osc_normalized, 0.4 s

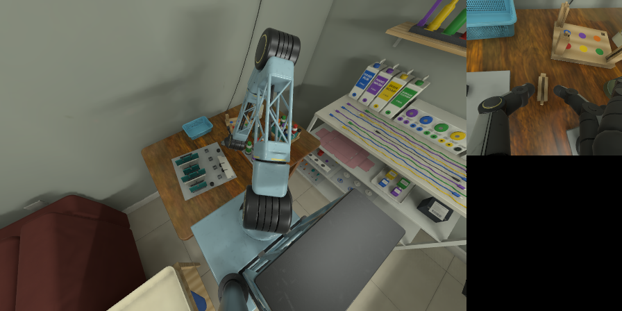R 623 -235 71, 64 -26 -72, -28 -96 9, 35, tips 0 -30 176, 30 125 157, 0 28 178, -30 119 162. Camera -1 162 949, 47 -32 -82, -56 -83 0

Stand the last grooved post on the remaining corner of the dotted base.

[-0.018, 0.011, -0.019, -0.048, -0.170, 0.024, 0.54, 0.000, 0.000, 0.000, 0.000, 0.000, 0.000, 0.000, 0.000, 0.000, 0.000, 0.000, 0.000]
